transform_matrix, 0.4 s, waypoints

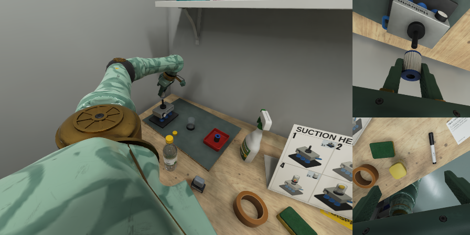R 465 -148 297, 0 0 -100, 9 -100 0, 110. L 320 738 213, -24 37 -90, -83 -55 0, 29. Base. Head 62 41. Camera 69 75 617, 36 67 -65, 88 -47 0
right matrix: 0.996 0.092 0.001 0.465 0.092 -0.996 -0.001 -0.148 0.001 0.001 -1.000 0.297; gripper: 0.110
left matrix: 0.498 -0.833 -0.240 0.320 -0.749 -0.553 0.365 0.738 -0.437 -0.002 -0.899 0.213; gripper: 0.029
base: 0.000 0.000 0.000
head: 1.084 0.707

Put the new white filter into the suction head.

left matrix: 0.497 -0.834 -0.239 0.320 -0.750 -0.551 0.366 0.737 -0.437 -0.002 -0.899 0.198; gripper: 0.001
